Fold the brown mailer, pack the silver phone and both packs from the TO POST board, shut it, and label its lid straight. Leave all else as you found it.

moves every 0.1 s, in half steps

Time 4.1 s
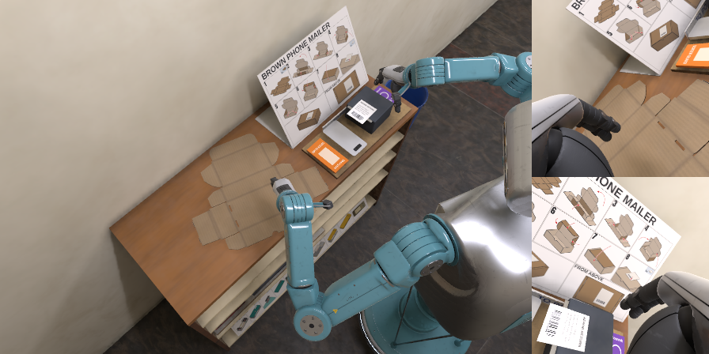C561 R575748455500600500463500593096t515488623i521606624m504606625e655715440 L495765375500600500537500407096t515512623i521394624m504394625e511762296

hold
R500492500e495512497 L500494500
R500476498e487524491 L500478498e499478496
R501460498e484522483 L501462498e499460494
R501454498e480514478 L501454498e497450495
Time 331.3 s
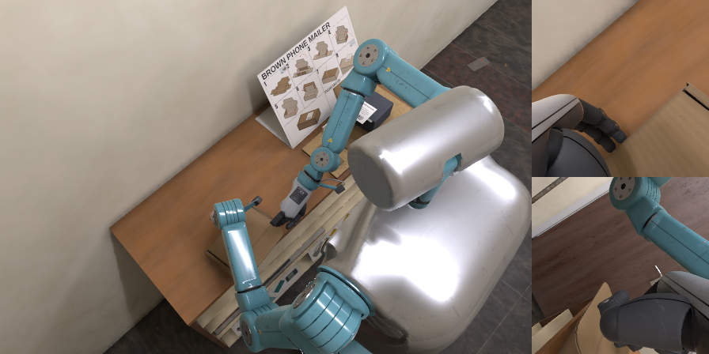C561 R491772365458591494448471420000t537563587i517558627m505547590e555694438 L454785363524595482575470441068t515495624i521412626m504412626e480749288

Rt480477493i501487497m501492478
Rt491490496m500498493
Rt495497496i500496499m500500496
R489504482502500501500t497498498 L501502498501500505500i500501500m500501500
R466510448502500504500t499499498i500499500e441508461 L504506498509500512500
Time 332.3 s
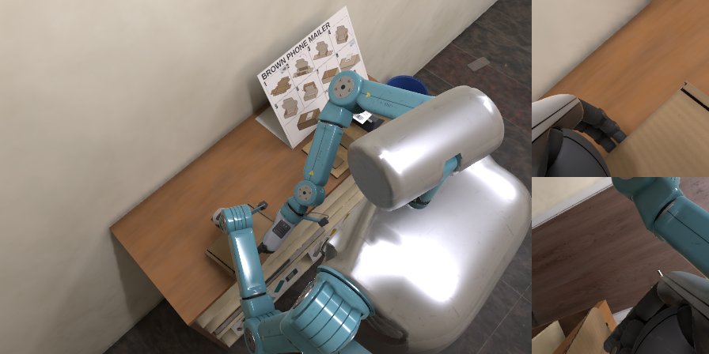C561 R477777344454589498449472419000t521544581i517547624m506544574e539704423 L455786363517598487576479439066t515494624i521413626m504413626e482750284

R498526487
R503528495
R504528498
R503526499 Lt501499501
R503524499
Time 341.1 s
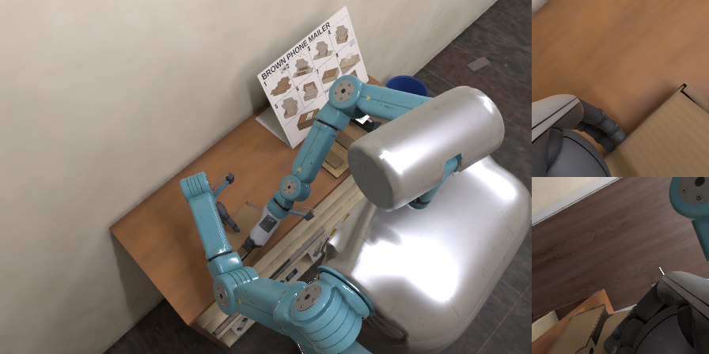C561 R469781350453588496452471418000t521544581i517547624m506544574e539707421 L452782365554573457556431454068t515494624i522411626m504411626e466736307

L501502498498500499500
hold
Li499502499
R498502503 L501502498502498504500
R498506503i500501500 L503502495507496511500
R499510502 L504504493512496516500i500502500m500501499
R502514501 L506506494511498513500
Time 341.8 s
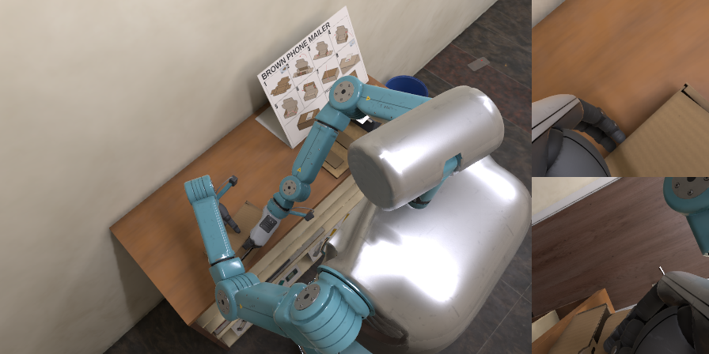C561 R469782350453588497451471418000t521544581i518547624m506544574e539708421 L452782364549578462562438452067t515494624i521412625m504412626e467738303

R503514499 L506506494509498512500
R502512501 L505504496509500512500
R503508499i499503501 L505504496511500513500m499501500
R506508497 L506506494511500513500
R511506493 L507506495512500516500
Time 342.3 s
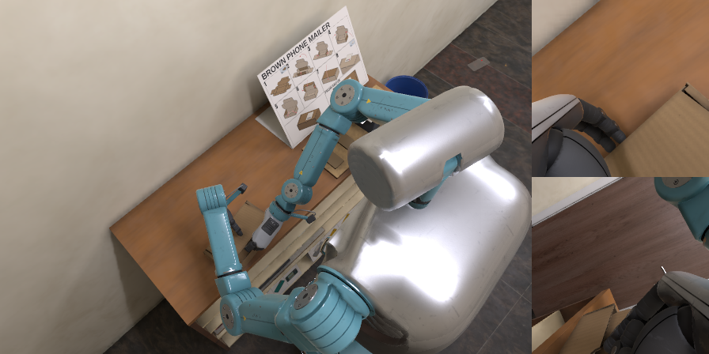C561 R470785349453588497451471418000t521544581i517547624m506544574e540711420 L453783364539587471569451447067t515494624i521413625m504412625e469742295

R517500487 L507508495512500519500t500501500i500501501
R519484483i500501500e492484502 L508510493514500520500t500500501
R515462486i500499500 L507508495513500517500m501500500
R509448492i500501500 L507508495512500516500t500499500
R508442493i500501500 L505508496512500516500t500500499i500499500
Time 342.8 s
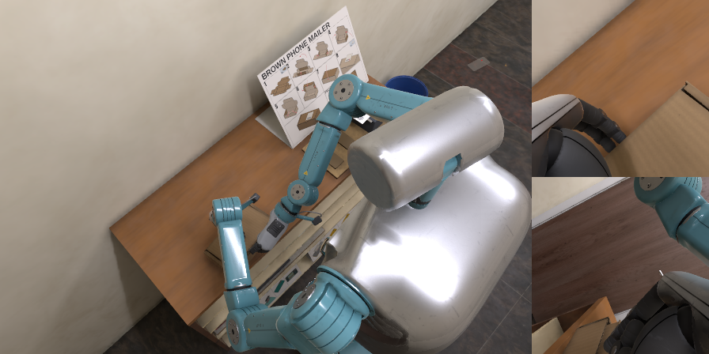C561 R474778346453588497451471418000t521544581i517547624m506544574e539705422 L454785363525595481575469442067t515495625i521413626m504412625e473745287

R507456495 L505508496513500514500t500494500i500503500m500502500
R504478498i500499500 L504508498511500513500t500488500i500507500m500504500
Ri500498500 L503508499507500511500t501487500i500508500m500506500
Ri500499500 L503508499507500511500t500491500i500506500
Ri500501500 L504506498i500505500m500505500
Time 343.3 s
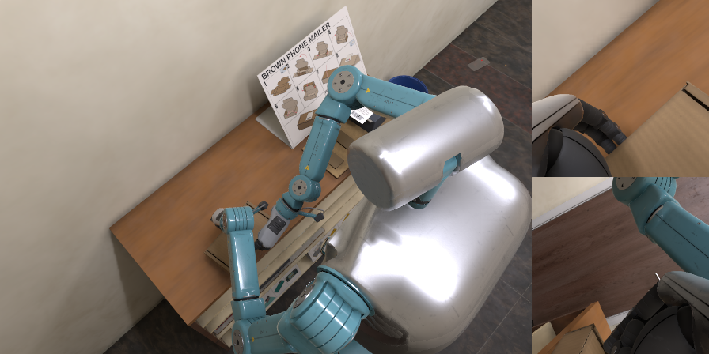C561 R475772345453588497451471418000t521544581i517547624m506544574e538700423 L454787363514599490578483440054t515486625i521417626m504417625e476747281

L504504498502500504500t500498500m500504500
Lt500499500
Lt500500499i500502500m500502500
Ri500502501 Lt500501500
Li500501499
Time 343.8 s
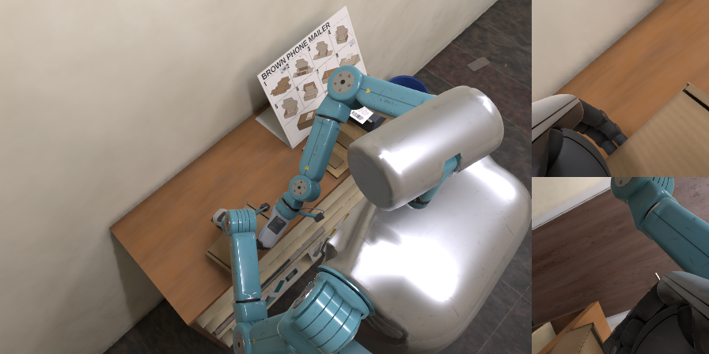C561 R475772345453588497451471418000t521544581i518546624m506544574e538700423 L454787363512599491578485440054t515487624i521418626m504418625e476747280

Lt500501500
R504498505501500498500 L500502500t500501500i500500499m500501500
R519492532500500493500 L499500502t500504500i500498500m500498500
R535486564499502486500 L496496502499500497500t500503500i500499500m500499500
R543482581497502482500 L495494504491500488500t500508500i500493500m500493500
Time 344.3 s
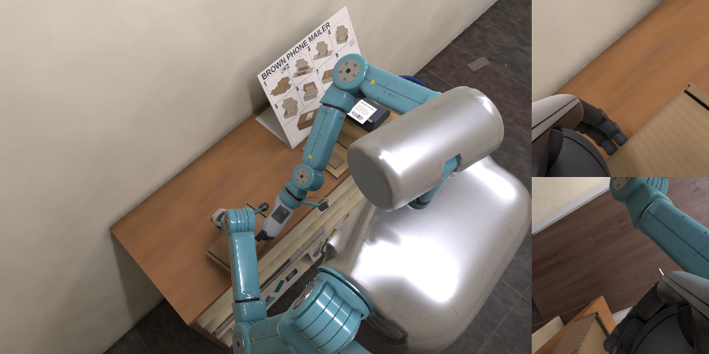C561 R480770354459591497449474418000t521544581i518548625m506544574e541696428 L454786363514598490578482440058t515490624i521417625m504417625e476747281

R545480582497502482500 L494492506484498479500t500502500i500498500m500498500
R545482582498502480500 L491482504491498488500t500504500i500496500m500496500
R546482580498502480500 L488474500503500502500
R546482580498502480500 L491470492513500517500
R542482575498502480500 L492472486519500527500t500496500i500504500m500503500
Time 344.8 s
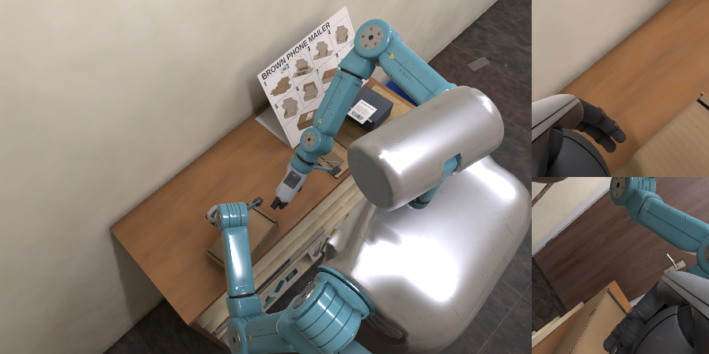C561 R493766375475597495443481420000t521544581i518548625m506544574e553679439 L451781362514599490579483441067t515494624i521412625m504412625e473746283

R526488547 L492476482521504528500t500490500i500510500m500509500e504498442
R509496517 L490480478519508523500t500487500i500513500m500512500e498492439
L487484474513520514500t500488500i500511500m500512500e486482436
R500502500 L483488469506532506500t500493499i500505499m500502499
L482490467502538501500t500501500i500501500m500502500
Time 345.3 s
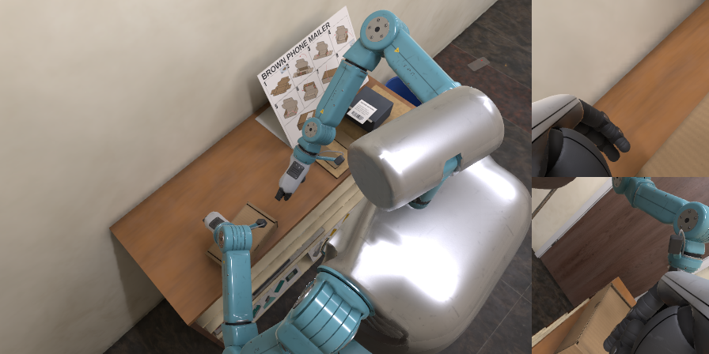C561 R495765379478597495442483420000t521544581i518548625m506544574e556674440 L447776356499600502568502427039t515479624i521427625m504425625e471742267

L482492467503538499500t500499500i500501500m500502500
L481492466503538499500t501490498i500507499m500505499
L481490466503538499500t500499500i500501500m500502500
L481490466504538500500t500495500i500503500m500502500
L482492467503538499500t499504501i500497501m500499501
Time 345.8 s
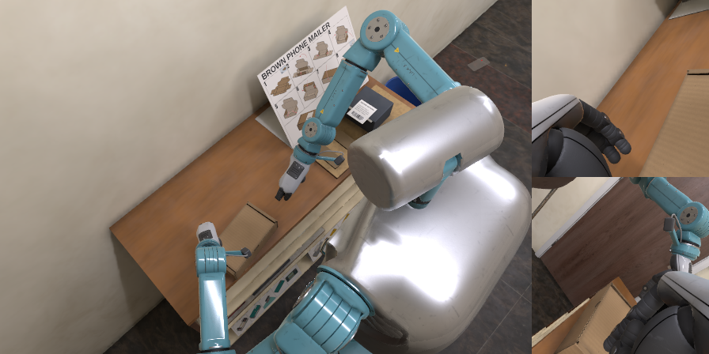C561 R495765379478597495442483420000t521544581i518548625m506544574e556674440 L443774347500600504538504408031t516475624i521430625m504429625e462730252

L482492467502538501500
L482492467502538501500m500499500
L481492466503538499500
L481492466503538499500
L482492467503538499500
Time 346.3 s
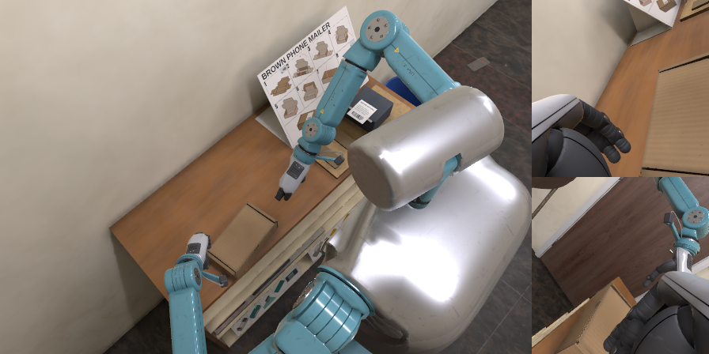C561 R495765379478597495442483420000t521544581i518548625m506544574e556674440 L438772338501600506504506400036t515479624i521427625m504428625e456715244

L483492465503538499500
L482490467502540501500
L482490467502540501500
L482490467504540500500
L483492469504536500500
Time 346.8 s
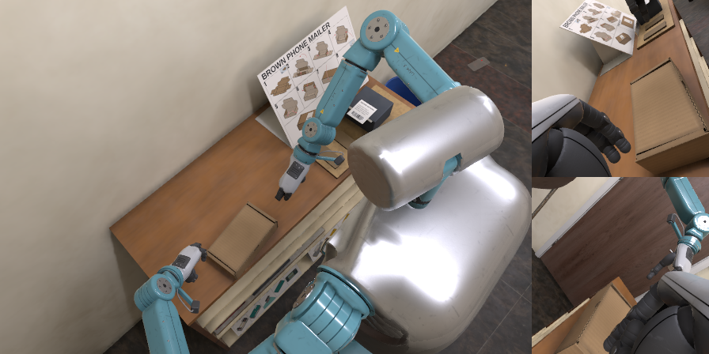C561 R495765379478597495442483420000t521544581i518548625m506544574e556674440 L433769330503600509469509405036t515479624i521427625m504428625e454710242

L489494482502522501500
L497498494
L501500498498502499500
hold
hold
Rt500500502i499503501m500500501
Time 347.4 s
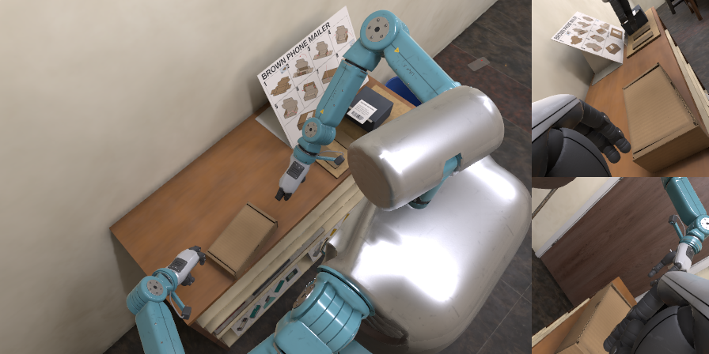C561 R495765379478597495442483420000t521544581i518548625m506544574e556674440 L432768328504600509462509408036t515479624i521427625m504428625e454710243

Rt499498518i498517504m500501512
Rt497481538i500538504m499514535
Rt495458539i503547500m498537546
Rt495449522m499557535
Ri504522496m500541515
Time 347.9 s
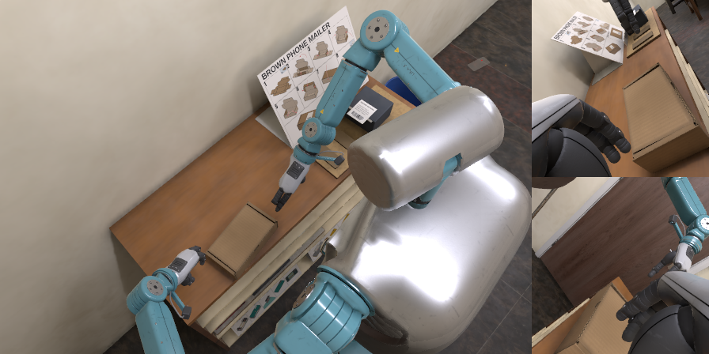C561 R495765379478597495442483420066t516507625i519596627m504579624e556674440 L432768328504600508463509408036t515479624i521427625m504428625e454710243

Rt499482499m500524501
Rt500493498m500512499
Rt500497499
Lt502499500i500498500
Lt523488499i501488501m500491502
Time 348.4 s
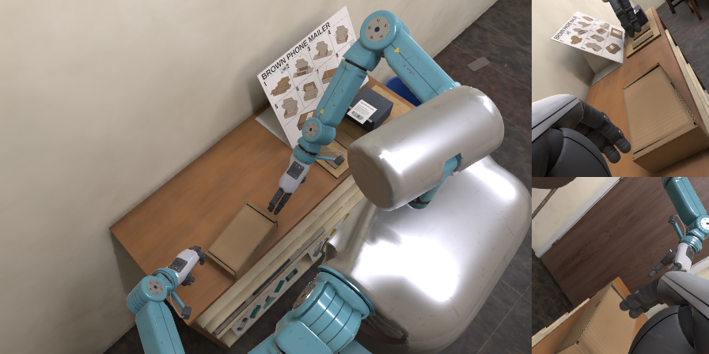C561 R495765379478597495442483420096t515488623i521604625m504606625e556674440 L432768328504600508463509408036t515479624i521427625m504428625e454710243

Lt546468488i502461494m500474503
Lt548449472i504442480m500440492
Lt525439459i504448474m500438481
Lt494446460i503475483m500458480
Lt484468476i501492492
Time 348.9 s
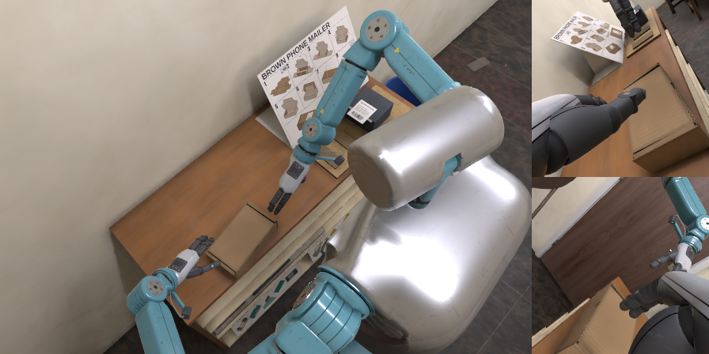C561 R495765379478597495442483420096t515488623i521604625m504607625e556674440 L432768328504600508463509408035t569410584i526362603m504358612e454710243

Lt489488491i499500500
Lt497503503i495512511m500515510
Lt496518511i491545525m499559516
Lt488532513i492575522m501593488
Lt476542504i496569510m502579455
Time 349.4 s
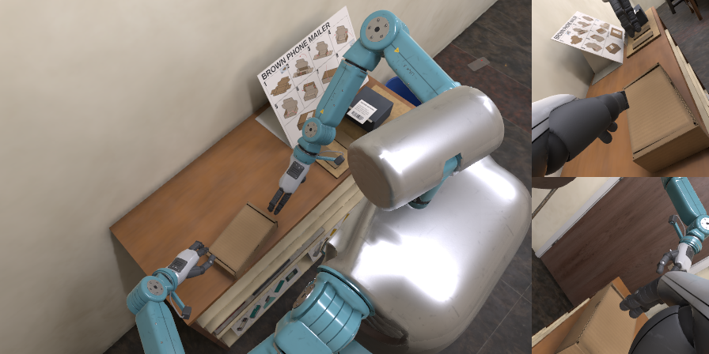C561 R495765379478597495442483420096t515488623i521604625m504607625e556674440 L432768328504600508463509408000t552415587i517406627m505418622e454710243

Lt472538495i500541499m501539453
Lt480526494i501516497
Lt489512495i500504499
Lt493505498i500504499m501500497
Lt496502498i500504499
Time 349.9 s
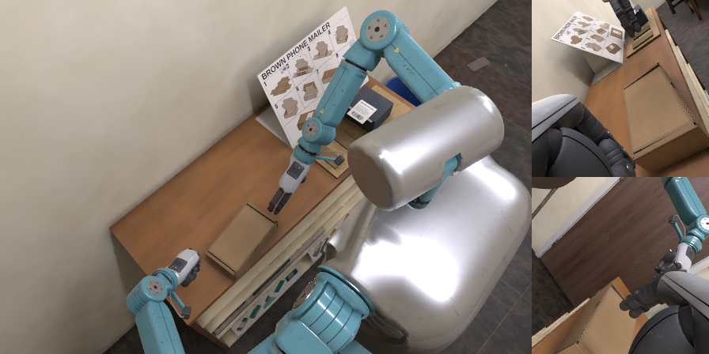C561 R495765379478597495442483420096t515488623i521604625m504607625e556674440 L432768328504600508463509408000t523454581i517449626m506457575e454710243

hold
Lt499501499
hold
Li500501500
Re505506503
hold
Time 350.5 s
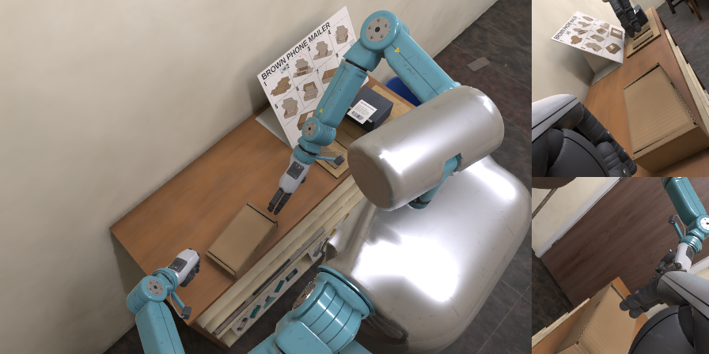C561 R495765379478597494442483420096t515488623i521604625m504607625e556675440 L432768328504600508463509408000t521456580i517452624m507457574e454710243

Re507508504
R499500502e507508504
Re509510505
Re510512506
Re512514507
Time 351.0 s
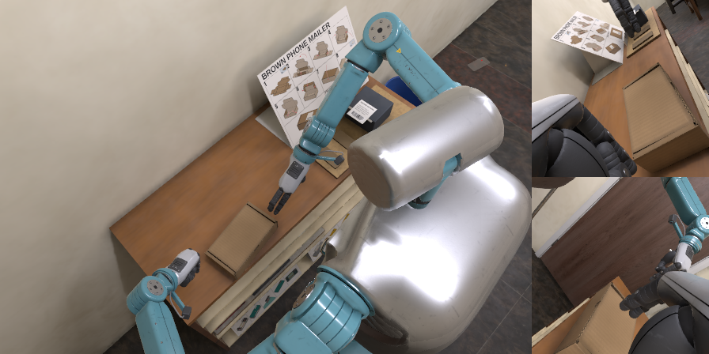C561 R495765379478598495442483420096t515488623i521604625m504607625e558677441 L432768328504600508463509408000t521456580i517452625m507457574e454710243

Re513522505
Re520524509
Re523534509
Re529544510 L500502500
Re534554508
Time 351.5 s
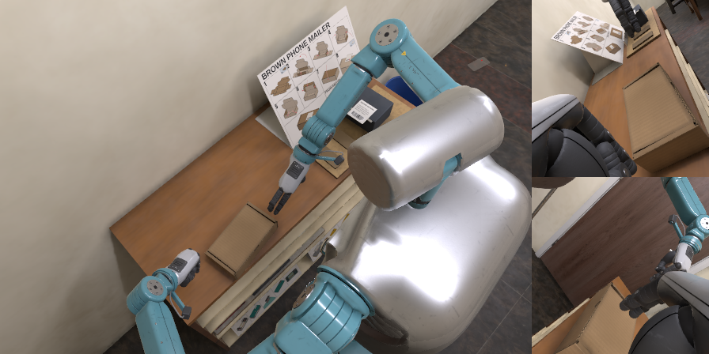C561 R495765379479598495442483420096t515488623i521604625m504607625e564685443 L432769328504600508463509408000t521456580i517452625m507457574e454710243

R500500500e538562506
Re539570500
Re538570494
Re536568491
Re531568486
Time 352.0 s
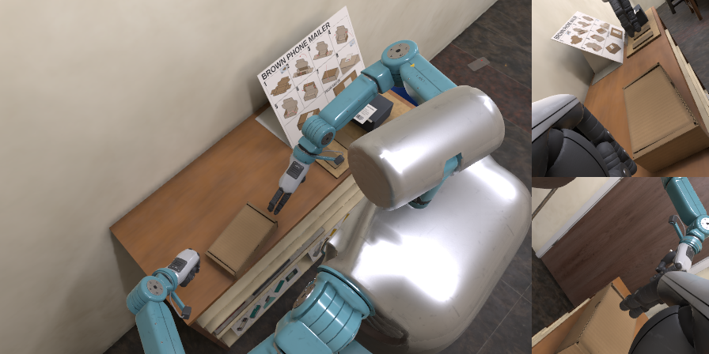C561 R495765379479598494443483420096t515488623i521604625m504607625e573702443 L432769328504600508463509408000t521456580i517452625m507457574e454710243

Re530570480
Re528568475
R504500505501500498500t500508502i500497501m500497500e528560475
R528496532507502492500t500514502i500492501m500491500e538522494
R554492562511506485500t500516501i500489500m500488500
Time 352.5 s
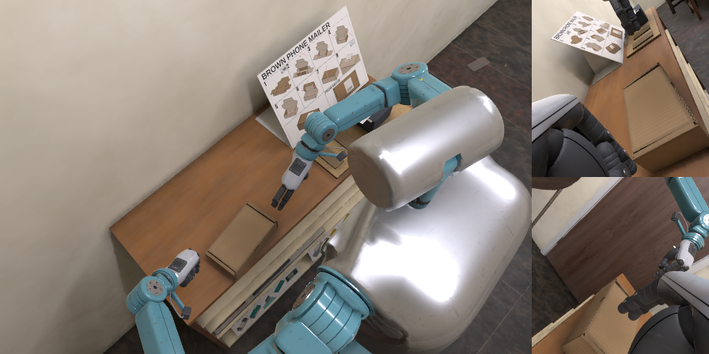C561 R499764384482598498441487420086t515498625i521597627m504600625e582716438 L432769328504600509463509408000t521456580i517452625m507457574e454710243

R568490579516506481500t500512500m500488500
R571492581516506481500t500510500i500495498m500488500
R570492578514506480500t500512500i500493499m500488500
R569492577515506479500t500506500i500488500m500488500
R568492579515506479500t500504500i500487500m500490500
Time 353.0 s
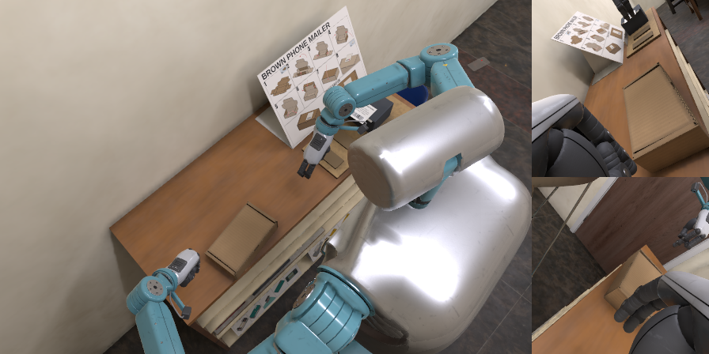C561 R519762405500599511436509423053t515514625i521582625m504581625e597706443 L432769328504600509463509408000t521456580i517452625m507457574e454710243

R569492580515506479500t500502500i500495500m500495500
R569490580516506481500t500503500i500496500m500497500
R568492579516506481500t500498500i501500500m499500500
R568492579515506479500t500505500i500495500m500497500
R569492580515506479500t500502500i500499500m500499500
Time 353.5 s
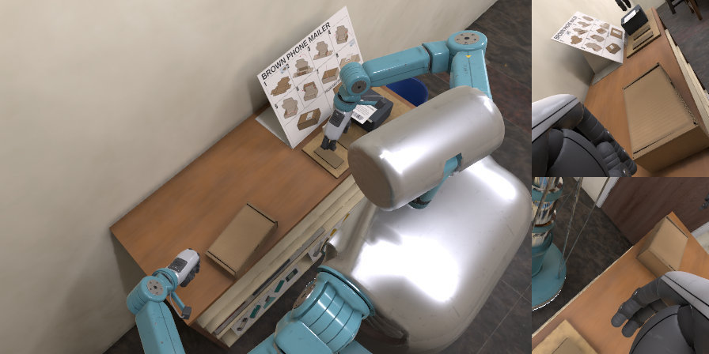C561 R538759427518595524436530429044t515517625i521576625m504576625e611697444 L432769328504600509463509408000t521456580i517452625m507457574e454710243

R569492580517506480500t500506500i500497500m500498500
R567496580514506483500t500500499i500501500m500501500
R555504588509504489500t500499500
R545512598
R540516602
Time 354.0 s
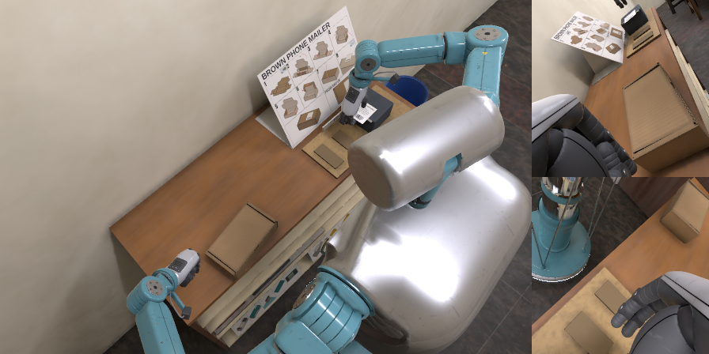C561 R554760450529591530437542434044t515517625i521576625m504576625e620691441 L432768328504600509463509408000t521456580i517452625m507457574e454710243

R536516593
R522510557
R509504521
Re496494502
hold
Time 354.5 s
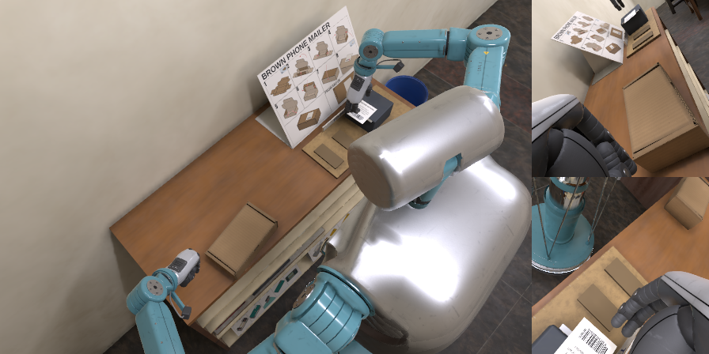C561 R558762461529591531437542434044t515517625i521576625m504576625e621690441 L432768328504600508463509408000t521456580i517452625m507457574e454710243

hold
hold
R497542498
R493578496
R493576496
